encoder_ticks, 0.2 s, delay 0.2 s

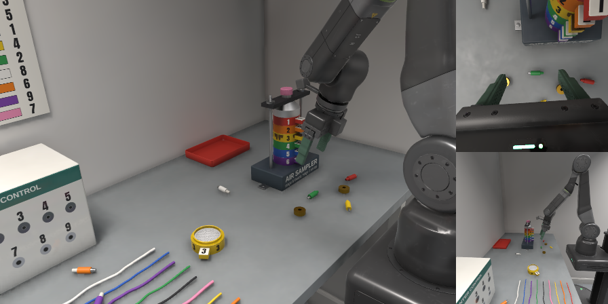R joints 14 22 119 14 23 -27, 400 -127 927, 32 2 -95, 4 -100 -1, 86. Torso joints 459. Base. Camera -73 635 1323, 65 -65 -40, -72 -69 -5
2203,2293,3397,2202,2307,1736,86,459,0,0,2048

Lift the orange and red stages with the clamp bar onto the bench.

2393,2287,3290,2668,2315,1179,86,459,0,0,2048
